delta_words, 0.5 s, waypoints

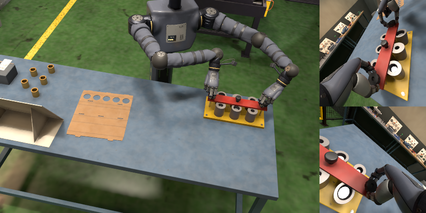R 359 1253 1313, 1 100 0, -17 0 -99, 32, tips 12 21 124, 24 69 125, 5 68 125, -10 43 56, -22 42 51. L 644 1253 1260, 0 100 0, 83 0 56, 32, tips 15 -23 124, 24 -70 125, 6 -70 126, -10 -43 55, -22 -42 51. Base. Camera 1371, 4 72 69, 100 -5 0

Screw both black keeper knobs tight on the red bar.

R right 2 up 1 near 1 ccw 18 open 16t502490499i500509500m500511500r500500502l500500502 L near 1 ccw 19 open 17t500510500i499489500m500490500r500501502l501502502 B500500500
